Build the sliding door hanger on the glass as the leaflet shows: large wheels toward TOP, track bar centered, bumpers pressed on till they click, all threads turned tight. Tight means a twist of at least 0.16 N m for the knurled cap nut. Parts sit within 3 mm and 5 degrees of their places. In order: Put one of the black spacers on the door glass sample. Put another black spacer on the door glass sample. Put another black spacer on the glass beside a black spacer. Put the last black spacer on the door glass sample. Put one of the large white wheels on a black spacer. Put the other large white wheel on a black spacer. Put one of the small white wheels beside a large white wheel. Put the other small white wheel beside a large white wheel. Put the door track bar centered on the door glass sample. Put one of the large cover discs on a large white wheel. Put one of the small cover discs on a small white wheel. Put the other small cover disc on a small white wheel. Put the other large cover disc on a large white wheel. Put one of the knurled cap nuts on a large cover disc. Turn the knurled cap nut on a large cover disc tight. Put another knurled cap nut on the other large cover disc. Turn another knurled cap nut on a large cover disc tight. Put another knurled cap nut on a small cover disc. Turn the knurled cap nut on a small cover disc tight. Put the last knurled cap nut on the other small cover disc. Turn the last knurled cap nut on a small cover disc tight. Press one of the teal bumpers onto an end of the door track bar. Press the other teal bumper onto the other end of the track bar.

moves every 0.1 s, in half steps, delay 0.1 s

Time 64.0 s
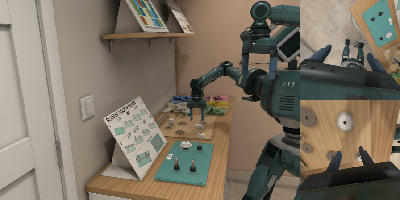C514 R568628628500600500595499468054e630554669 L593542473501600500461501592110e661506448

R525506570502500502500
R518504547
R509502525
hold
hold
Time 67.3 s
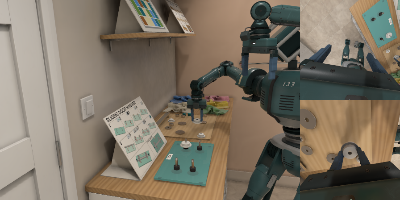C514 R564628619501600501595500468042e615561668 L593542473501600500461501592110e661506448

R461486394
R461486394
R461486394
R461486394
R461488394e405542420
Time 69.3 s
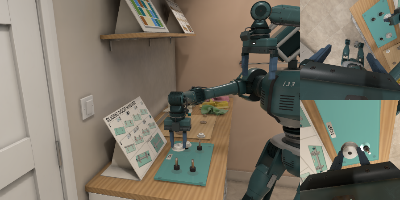C514 R524623514501600501595500468042e557581580 L593542473501600500461501592110e661506448

hold
hold
hold
hold
R495510487
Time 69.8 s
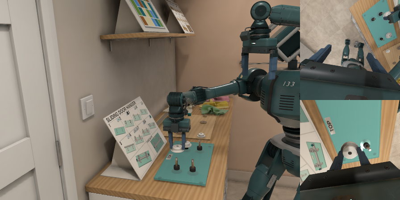C514 R523623512500600500595500468042e558580578 L593542473501600500461501592110e661506448

R492518473
R491522465
R491520469500500500500
R494518481
R498516492
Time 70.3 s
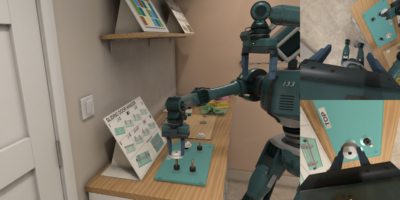C514 R521628506500600500595500468042e560580569 L593542473501600500461501592110e661506448

R500516498
R500518500
R500524500
R500528500
R500530502
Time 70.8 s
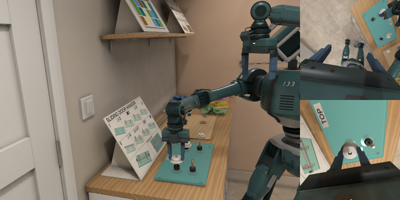C514 R521633506500600500595500468042e561583569 L593542473501600500461501592110e661506448

R500530500
R500522500
R500512500
hold
hold
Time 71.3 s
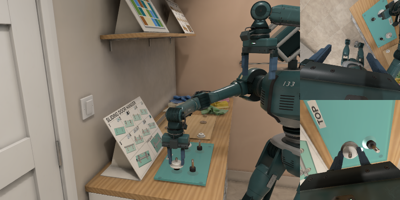C514 R521637506500600500595500468042e561585569 L593542473501600500461501592110e661506448

hold
R500504500500500498511
hold
hold
R500502500
R500492500
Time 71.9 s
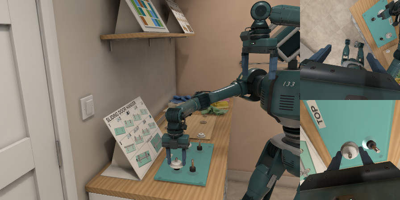C514 R521638506501600500595499468053e561585569 L593542473501600500461501592110e661506448

R500476500
R500452502
R499430506
R501430522
R502452547
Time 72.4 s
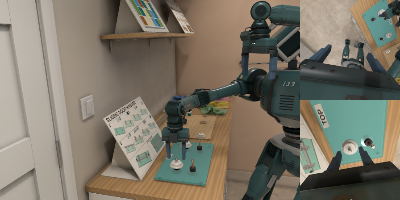C514 R521629506501600500595499468053e560581570 L593542473501600500461501592110e661506448

R502480575500500500489
R502496598
R504502607
R505506609
R505506609
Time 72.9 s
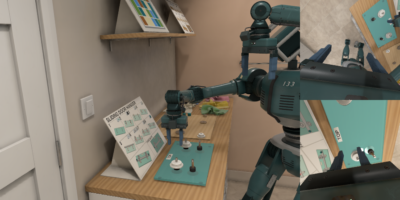C514 R522623529500600500595500468042e557582597 L593542473501600500461501592110e661506448

R505506609
R505504609
R505506609502500500500
R505506609
R505506609
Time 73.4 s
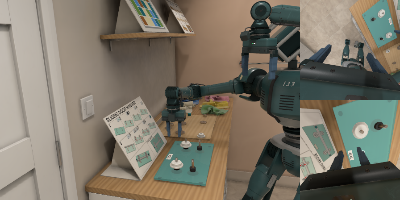C514 R524624555500600500595500468042e561583618 L593542473501600500461501592110e661506448

R503504610500500500500
R503506610
R503506610
R505506609
R505504609
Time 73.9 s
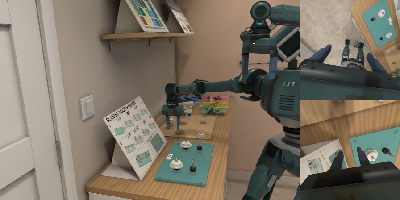C514 R526625584500600500595500468042e573581641 L593542473501600500461501592110e661506448

R505504609
R504504607
R503506610
R503506610
R503504610
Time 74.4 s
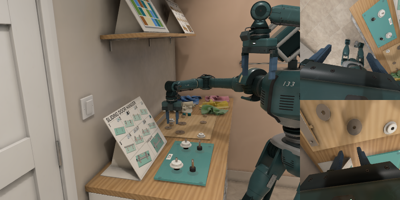C514 R528626612500600500595499468042e588575656 L593542473501600500461501592110e661506448

R504504607
R505506609
R505506611
R503506610
R503506610
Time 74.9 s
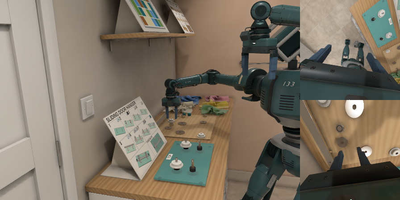C514 R530628644501600500595499468042e602568664 L593542473501600500461501592110e661506448

R503504610502500502500
R504504607
R503504604
R502504587
R501504565
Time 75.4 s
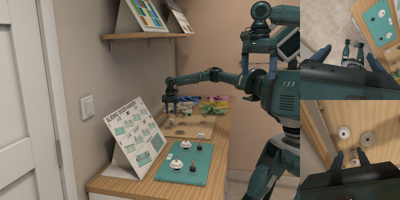C514 R531629669500600500595500468042e605566665 L593542473501600500461501592110e661506448

R502502538
R501500516
hold
hold
R500514498
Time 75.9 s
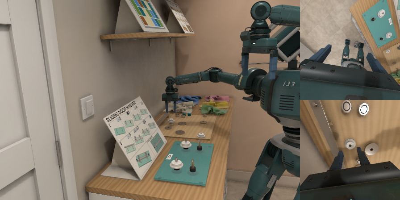C514 R532629679501600500595500468042e605566665 L593542473501600500461501592110e661506448

R500530498
R500546498
R500556500
R500550498
R500538498
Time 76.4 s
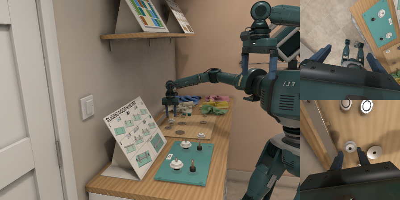C514 R532638678501600500595500468042e603567665 L593542473501600500461501592110e661506448

R500522500
R500512500
R500504500
hold
hold
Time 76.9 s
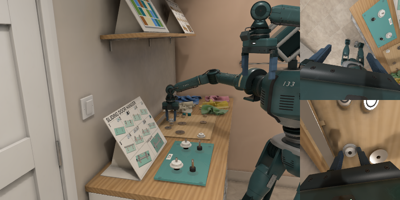C514 R532643678500600501595500468042e602569664 L593542473501600500461501592110e661506448

R500500500498502500479
hold
R500500500500500500500
hold
R500496500
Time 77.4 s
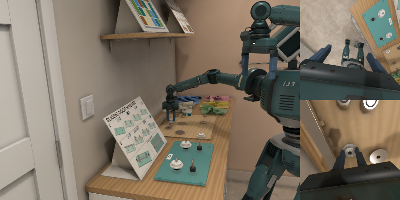C514 R532643678500600500595500468031e602569664 L593542473501600500461501592110e661506448

R500482500
R500462498
R501446487
R504438471
R505454438e516496509
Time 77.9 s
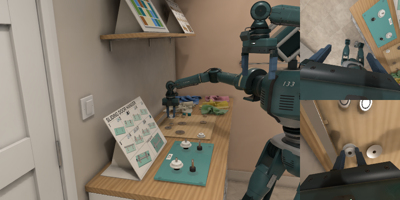C514 R532635676500600500595500468031e604567665 L593542473501600500461501592110e661506448

R505474409
R506488391
R509492388
R509490388
R509490386
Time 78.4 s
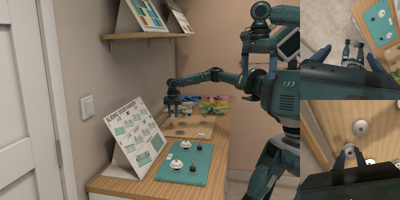C514 R533629651500600501595500468031e606566666 L593542473501600500461501592110e661506448

R507490386
R507492388
R507490386
R507490388
R509490388
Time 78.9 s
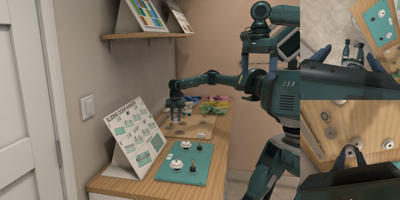C514 R534626619500600500595500468031e596572661 L593542473501600500461501592110e661506448

R507490386
R507490386500500498500
R507492388
R507492388e436524438
R509492388e439518435
